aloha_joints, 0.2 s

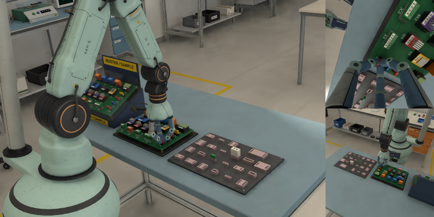R joints 3 18 134 0 22 -3, 321 -21 34, -3 -1 -100, 100 1 -3, 1, tips 0 -10 146, 6 5 144, -5 5 144. Torso joints 286. Base. Camera -528 -937 740, 62 66 -43, 69 -72 -9
[0.055, 0.321, 2.340, -0.006, 0.384, -0.055, 0.01, 0.000, -0.010, 0.146, 0.006, 0.005, 0.144, -0.005, 0.005, 0.144, 0.286, 0.000, 0.000, 0.000]

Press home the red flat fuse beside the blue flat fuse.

[0.055, 0.337, 2.343, -0.005, 0.366, -0.056, 0.11, 0.000, 0.011, 0.132, -0.015, -0.009, 0.127, 0.017, -0.009, 0.126, 0.286, 0.000, 0.000, 0.000]
